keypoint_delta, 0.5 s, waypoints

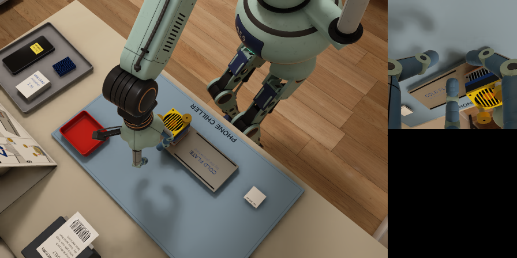R -115 782 350, 0 100 0, 27 0 96, 39, tips 0 -28 146, 24 14 146, -24 14 146. Base. Camera 888, -1 89 46, 100 1 0

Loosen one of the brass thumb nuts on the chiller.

R515444559498500502504499500t500500500i500501500m500500500 B500500500
